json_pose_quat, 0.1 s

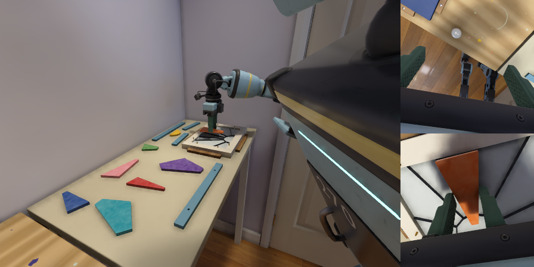R 323 -570 56, 1 0 -100, -34 -94 0, 33. L 523 207 272, 0 0 -100, 0 -100 0, 110. Base. Camera 306 192 336, 9 -92 -37, -100 -9 -1
{"right": {"position": [0.323, -0.570, 0.056], "rotation": [0.002, -0.985, 0.170, -0.002], "gripper": 0.033}, "left": {"position": [0.523, 0.207, 0.272], "rotation": [0.001, 1.000, 0.001, 0.000], "gripper": 0.110}, "base": [0.000, 0.000, 0.000]}

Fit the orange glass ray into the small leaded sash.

{"right": {"position": [0.321, -0.565, 0.048], "rotation": [0.004, -0.985, 0.171, 0.000], "gripper": 0.029}}
